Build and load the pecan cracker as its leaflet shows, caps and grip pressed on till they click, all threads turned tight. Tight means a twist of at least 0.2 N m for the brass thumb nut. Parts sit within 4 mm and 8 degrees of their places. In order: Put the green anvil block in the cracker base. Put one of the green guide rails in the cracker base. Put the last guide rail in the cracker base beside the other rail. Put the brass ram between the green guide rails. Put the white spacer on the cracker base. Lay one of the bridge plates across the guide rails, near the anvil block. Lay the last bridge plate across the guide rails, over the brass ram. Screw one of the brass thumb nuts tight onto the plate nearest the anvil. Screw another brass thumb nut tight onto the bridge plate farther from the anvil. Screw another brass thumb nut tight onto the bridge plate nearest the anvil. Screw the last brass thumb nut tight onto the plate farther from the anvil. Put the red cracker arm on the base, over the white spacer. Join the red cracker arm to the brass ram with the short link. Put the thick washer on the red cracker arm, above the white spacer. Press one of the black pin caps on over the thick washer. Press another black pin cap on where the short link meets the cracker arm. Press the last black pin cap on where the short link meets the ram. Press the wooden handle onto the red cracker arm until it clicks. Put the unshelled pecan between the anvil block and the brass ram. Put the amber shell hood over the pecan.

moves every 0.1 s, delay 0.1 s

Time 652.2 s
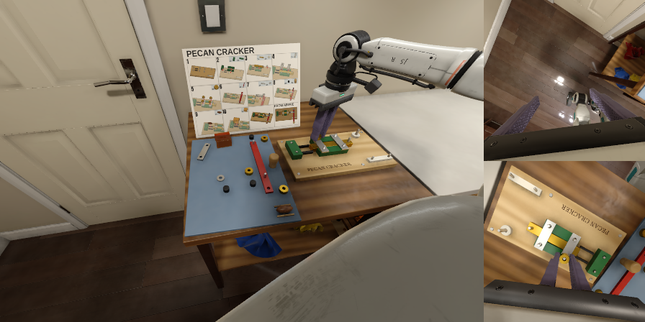C546 R565597374500600500409500458024e608529313 L390565250500600501566499575128e378516177 E471546

R500500502501554500500
R500500502501554500500
R500500502501553500500
R500500502500553500500
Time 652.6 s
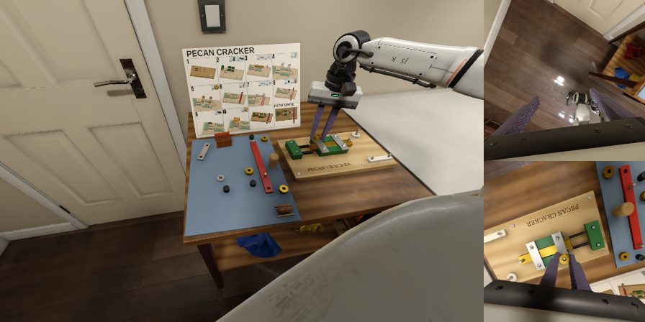C546 R565597374500600500408500539024e608529313 L390565250500600501566499575128e378516177 E471546

R500500502500554500500
R500500502500554499500
R501500502500552499500e500497499
R501500501500545500500
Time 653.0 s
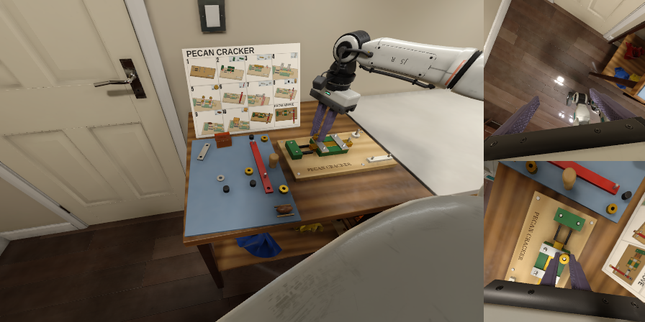C546 R565597374500600500467500594024e608529313 L390565250500600501566499575128e378516177 E471546

R501500501500535500510
R501500501500519499506
hold
R500500501500501500500
